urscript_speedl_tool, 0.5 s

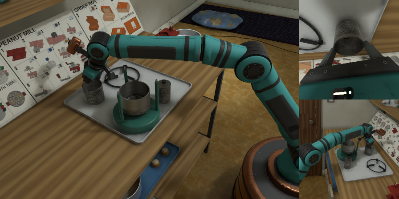R -278 660 850, -35 92 16, -41 0 -91, 87. Camera 751, -2 67 75, 100 4 0

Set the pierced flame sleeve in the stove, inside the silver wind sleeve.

speedl(in_tool([-0.027, 0.001, -0.091, -0.01, 0.00, -0.03]), a=5)
rq_move(77)
